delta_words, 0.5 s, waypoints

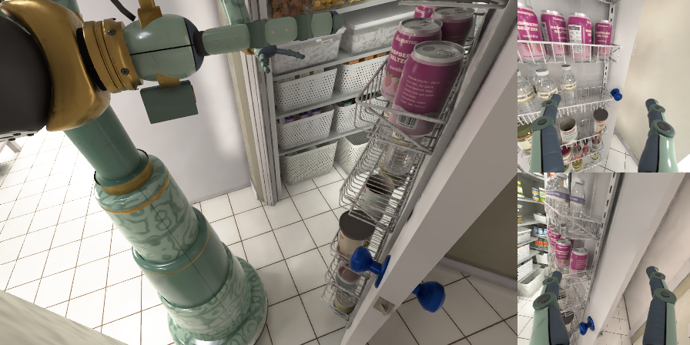R 11 60 186, 94 8 33, 34 -30 -89, 83, tips 0 -49 96, 0 49 97. L 29 254 581, 56 11 -82, -83 -2 -56, 83, tips 0 50 96, 0 -49 97. Camera 736, -8 72 69, 99 11 0

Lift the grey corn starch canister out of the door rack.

R left 141 down 53 away 76 tipaway 10 cw 1 tipleft 1 L right 124 up 9 near 36 tipaway 2 ccw 26
